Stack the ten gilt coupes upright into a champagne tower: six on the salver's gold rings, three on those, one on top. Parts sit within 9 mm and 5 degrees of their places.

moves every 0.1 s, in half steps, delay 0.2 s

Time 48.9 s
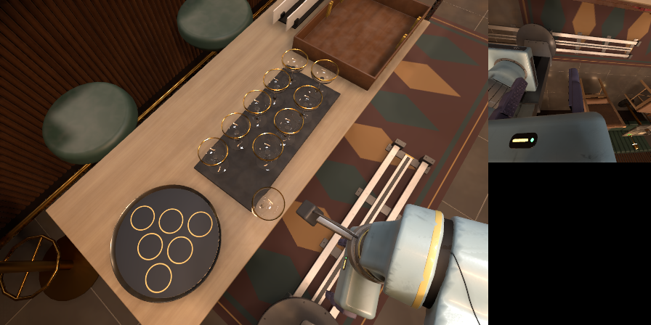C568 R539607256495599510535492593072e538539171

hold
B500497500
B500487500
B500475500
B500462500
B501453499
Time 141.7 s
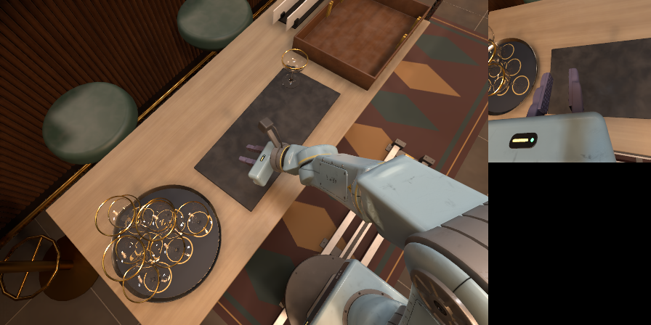C568 R500641324428549548556500583027e548552251

R561500590501526498500
R561500590500526500500
R561500592502526501500
R561500592502526501500
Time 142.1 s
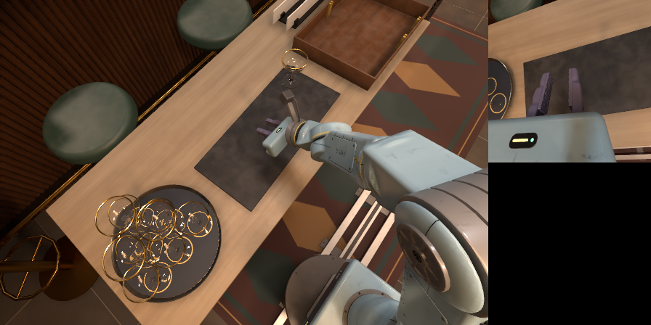C568 R514641344439550561570500571027e548556259

R561500590500524500500
R560502588500524500500
R561504590500524500500
R558508587500520500500
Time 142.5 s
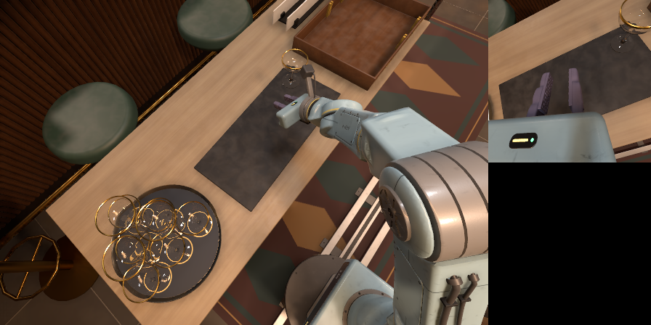C568 R527641364451550572582500557027e549562268

R557514585502514501500
R549522573502508501500
R540528558500506500500
R521518530
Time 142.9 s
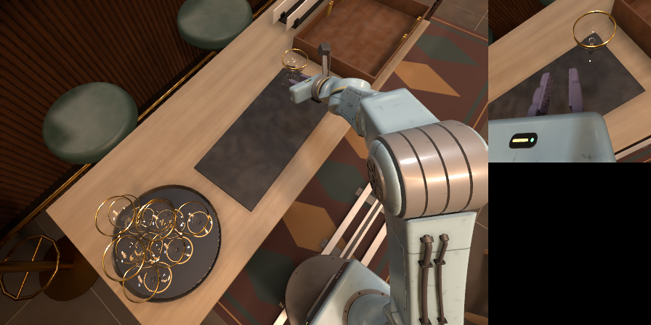C568 R538643380460549577589500546027e550568277

R505506508
hold
hold
R502528507
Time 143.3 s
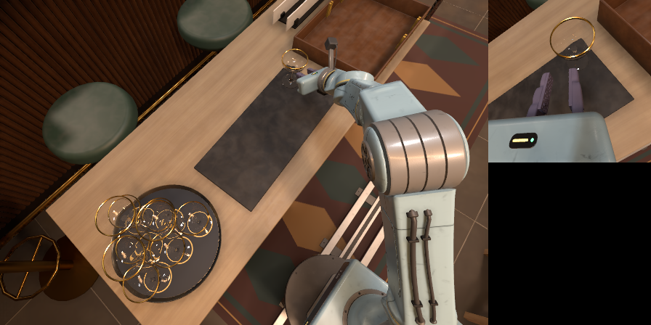C568 R544647388462549578590500544027e552573283

R506556517
R505580530
R506584534
R497576542
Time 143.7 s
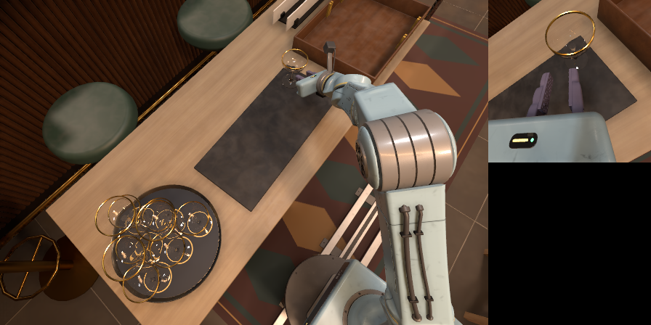C568 R545655391462549578590500544027e551581289

R491562546
R482544547
R478528545
R476518540
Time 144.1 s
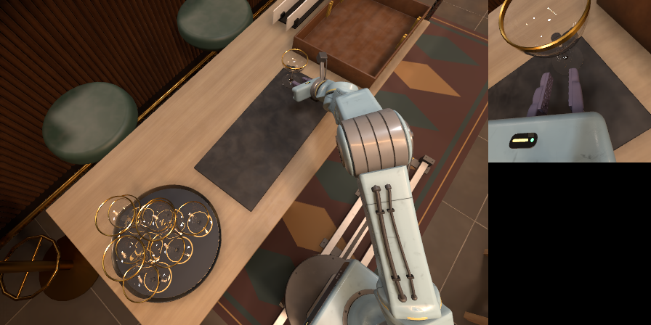C568 R543670400462550578590500544027e550595298

R479514533
R483508521
R488504515
hold
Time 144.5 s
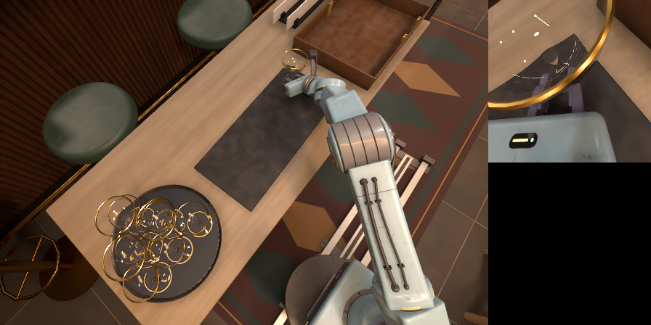C568 R539674408462549578590500544027e550603302

hold
R500500500
R500500500500500500473
hold
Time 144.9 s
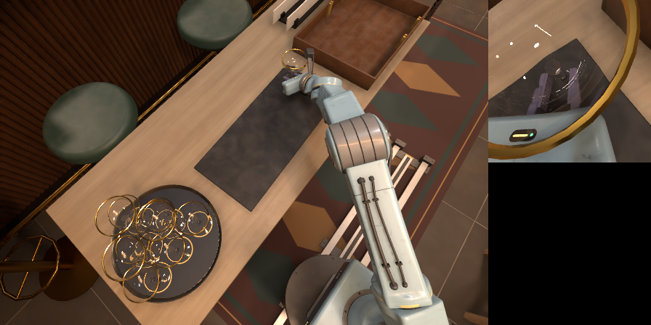C568 R538674410462549578590500544027e550604302

hold
hold
hold
hold
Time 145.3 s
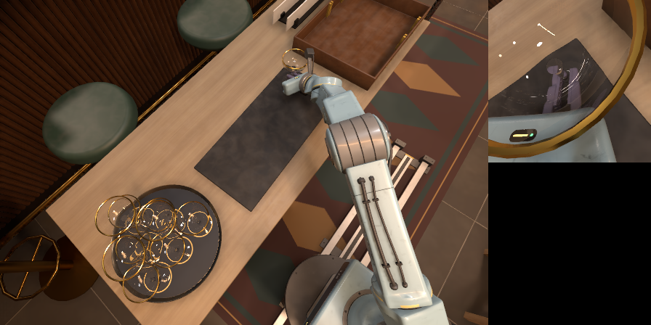C568 R537674410462549578590500544009e550604302

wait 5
R501502503
hold
hold
hold
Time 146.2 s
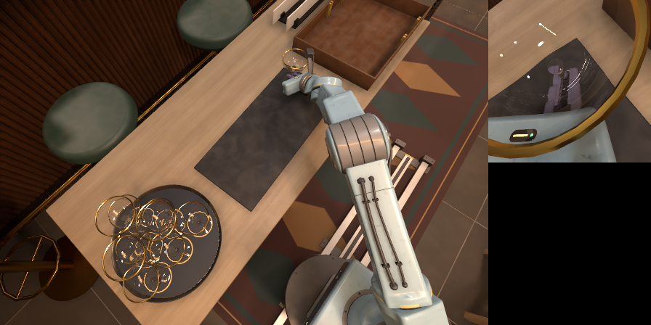C568 R538674410462549578590500544008e550604302

R498476499
R496450494
R483434476
R471440459500498500500
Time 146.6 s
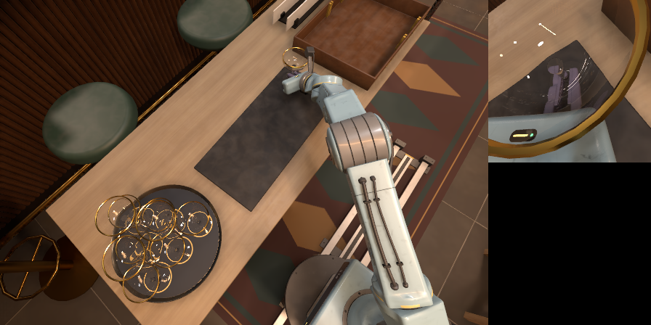C568 R537669409462549578590500544008e550600301

R454444441500494500500
R447450428500490500500
R438456418500486500500
R436462415500482500500
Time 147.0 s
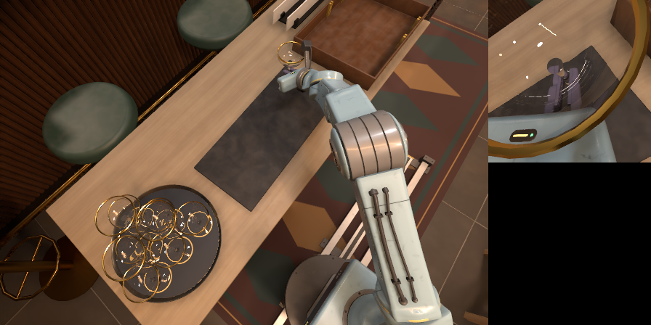C568 R528657397459549577588500547008e545586291

R436464415500480500500
R436464415500478500500
R435464414500476500500
R435466414500476500500
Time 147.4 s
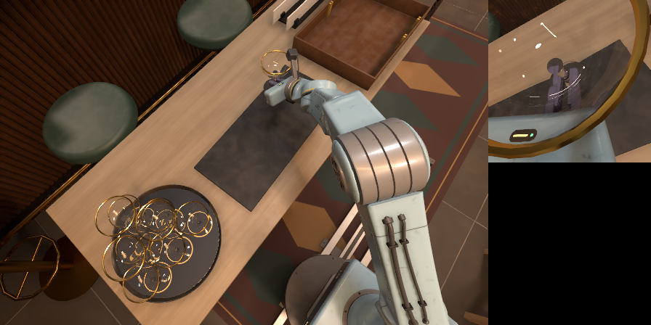C568 R515649379448549570580500559008e542573279

R435466413500476500500
R437466413498476499500
R435464413498476499500
R436466415500476500500
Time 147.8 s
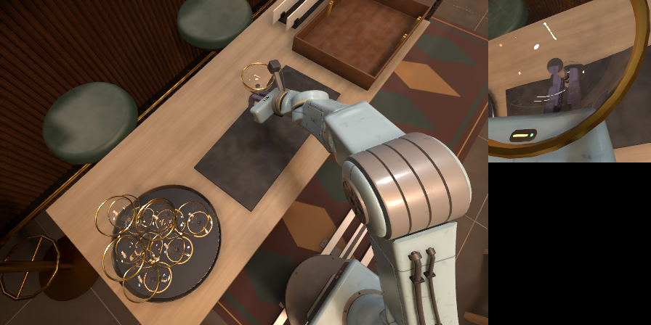C568 R501642360437549560569500573008e542564268

R435466413499476502500
R437464413499476502500
R439464414500476500500
R437466413500476500500
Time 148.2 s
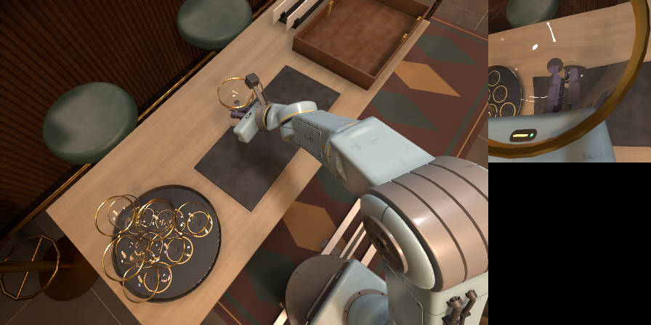C568 R487634341427549548555500584008e543557257

R437466413500478500500
R438466416500478500500
R439466414500476500500
R440466412500476500500
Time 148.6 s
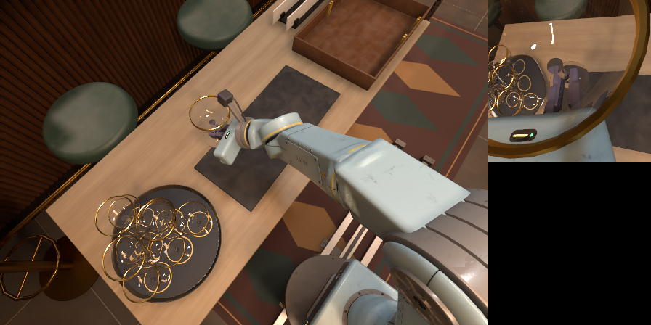C568 R475628325421549536541500591008e544553250

R438464411500476500500
R438464411500478500500
R441468415498480499500
R437468413499482502500
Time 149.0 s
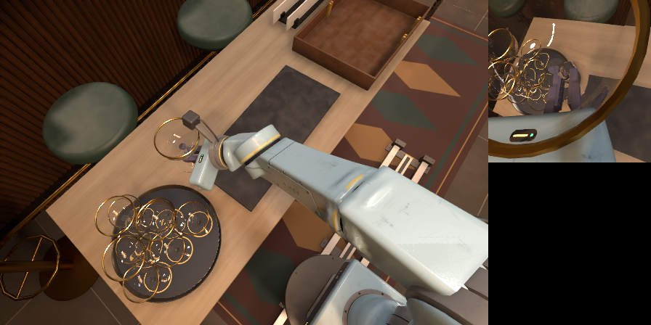C568 R460619303415549520523499597008e546549240

R437470413499486502500
R439476414500492500500
R442484417500496500500
R446494423500498500500
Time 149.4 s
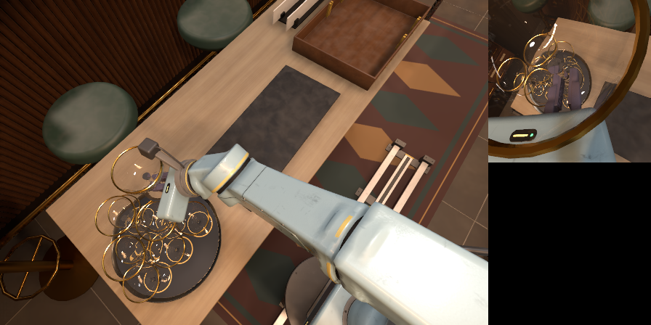C568 R446613284414549511513500599008e545547234

R457508438
R470518456
R485514477
hold
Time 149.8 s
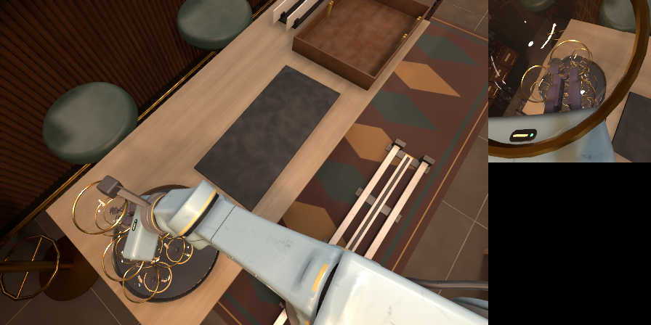C568 R436614271414549510512500599008e541548230

hold
hold
R496508494
R490518487
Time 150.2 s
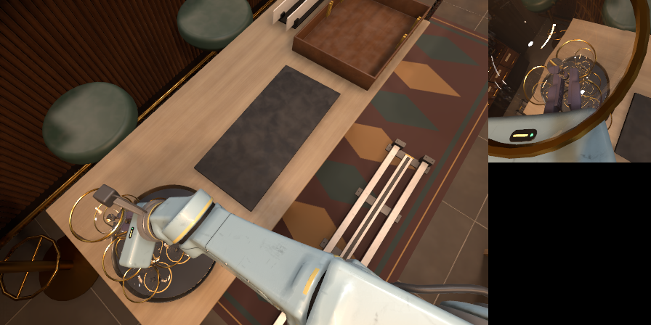C568 R436615270414549510512500599008e540548230

R490522487
R494520493
R500516496
R501516498
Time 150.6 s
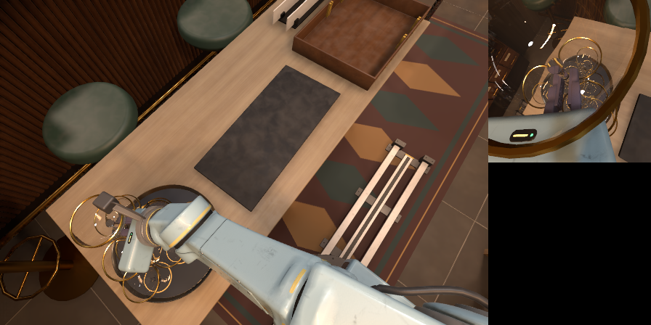C568 R434619268414549510512500599008e537549229

R500512500
R500508500
R500504500
R500502500500500500519
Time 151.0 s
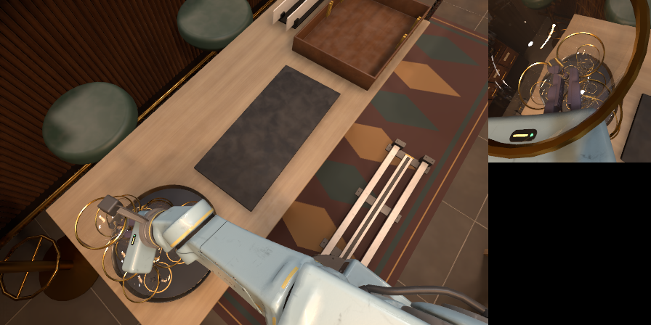C568 R434622268414549510512500599008e536550229

hold
R500502500
hold
hold
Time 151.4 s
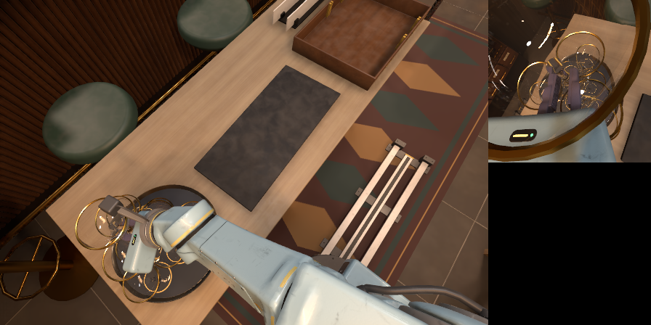C568 R434622268414549510512500599027e536550229

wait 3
R512496502
R529492503
R545486500
R554480500500500500515
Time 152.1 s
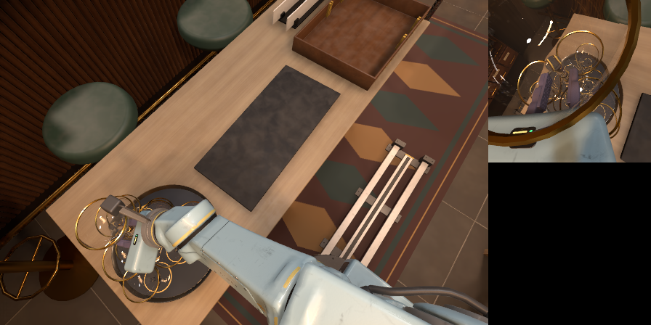C568 R437621268414549510512500599027e538549229

R569474503500502500500
R578472509500506500527
R574470520500512500500
R560472532500518500518
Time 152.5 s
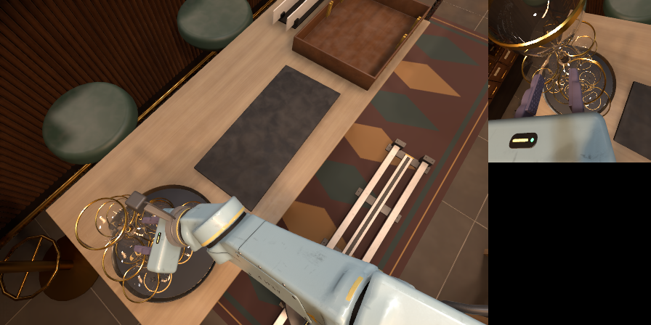C568 R451616268414549512514500599054e551544226

R542474536501516498500
R531476531501512498500
R516486519
hold
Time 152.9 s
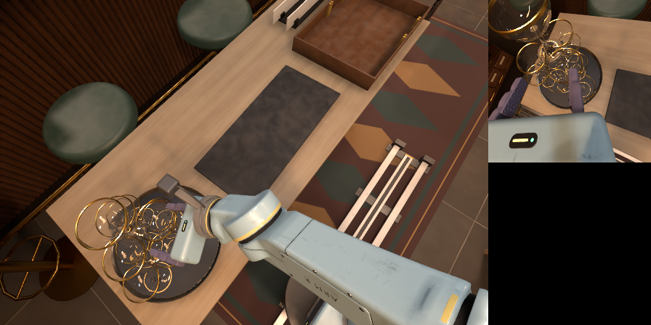C568 R462610275416549522525500597072e560541223

hold
hold
hold
hold
hold
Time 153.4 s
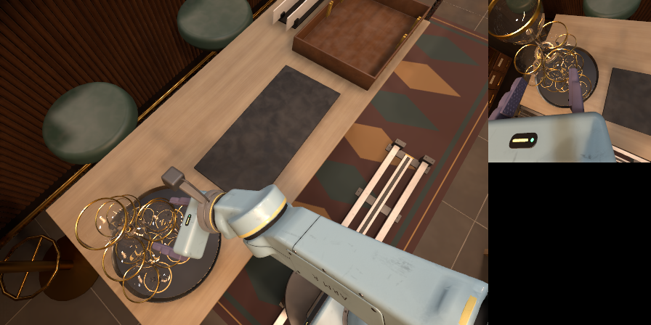C568 R462609276416549522525500597072e560541223

R498500499
hold
hold
hold
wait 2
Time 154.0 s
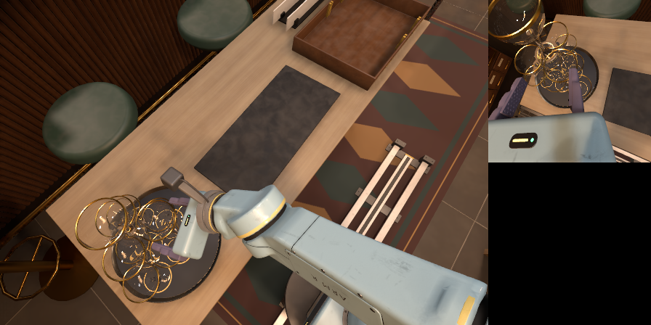C568 R462610276416549522525500597072e560541223

hold
hold
hold
hold
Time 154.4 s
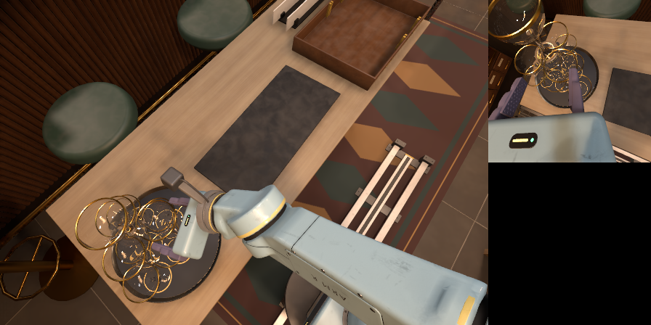C568 R462610276416549522525500597072e560541223

hold
hold
hold
hold
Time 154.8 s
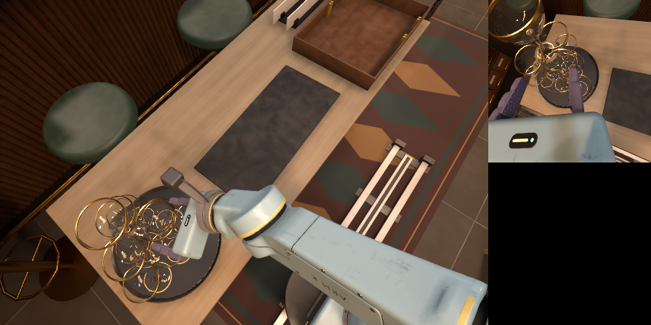C568 R462609276416549522525500597072e560541223

done
